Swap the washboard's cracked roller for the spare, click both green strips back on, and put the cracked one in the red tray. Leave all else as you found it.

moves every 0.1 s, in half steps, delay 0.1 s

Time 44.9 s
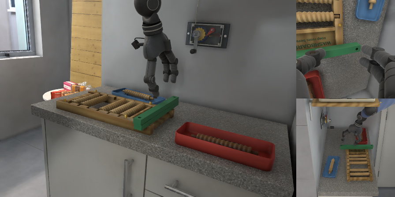C517 R513545448525593527550464579067t500448677i515538678m485537678e489441315

R437524612509502505500t500511500i500488500m500488500e506522595
R437524612507500506500t500512500i500495500m500495500e502524595
R434526614507500506500t500512500i500495500m500496500e499528598
R437526612509502505500t500513500m500498500e497530595
R441522606509502505500t500503499m500497499e493530590
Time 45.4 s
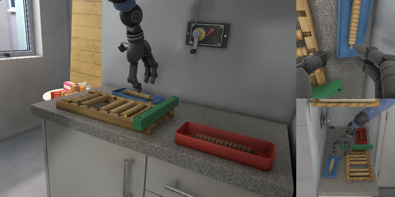C517 R496553479521592532553462576040t500466677i515528678m485528678e488447342

R451518589t500511497i500490498m500490498e493528575
R465512561505500502500t500502500i500499500m500499500e494522553
R479506533t500512498i500493498m500494499
R492500512t500501501i500504501m500504501
Rt500500501
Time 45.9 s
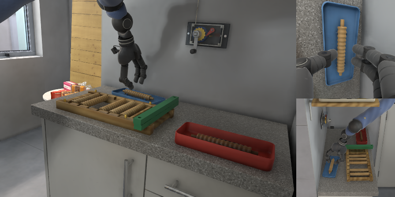C517 R490556490520592534554461574026t500474675i515523677m485523677e486450355

Ri500505501
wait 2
Rm500501500
R500498500
hold
R498500501
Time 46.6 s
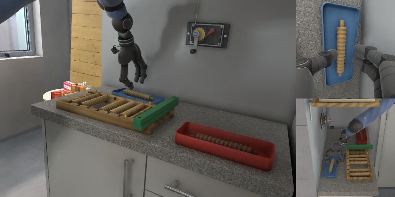C517 R490556490520592534554461574033t500471677i515527678m485527678e486451355

hold
hold
R499502503493500503500
R500510504485500506500
R501522508476500510500
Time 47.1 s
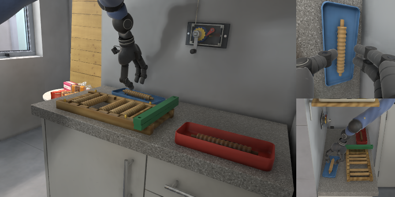C517 R490556490518593531555464576033t500471677i515527678m485527678e485451358

R503530507471500513500
R501530508476502510500
R501526506485502505500
R501522502492500501500
R500516500
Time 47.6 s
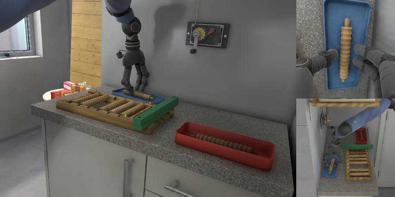C517 R491564492510599513557484580033t500471677i515527678m485527678e481456372

R500510500
R498506501t500505500i500496500m500496500e502504504
Rt500505500i500495500m500495500e501502502
Rt500505500i500495500
Rt500505500i500499500m500495500
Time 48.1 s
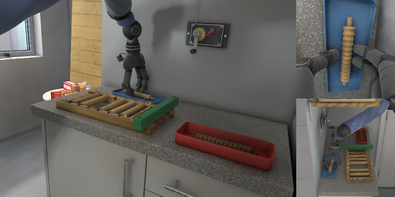C517 R491566492510599512557485581026t500476676i515525678m485524678e481456373

Rt500501500i500499500m500499500
Rt500504498i500495498m500496498
Rt500508496i500491497m500492497
Rt500512495i500489496m500490496
Rt500510496i500491497
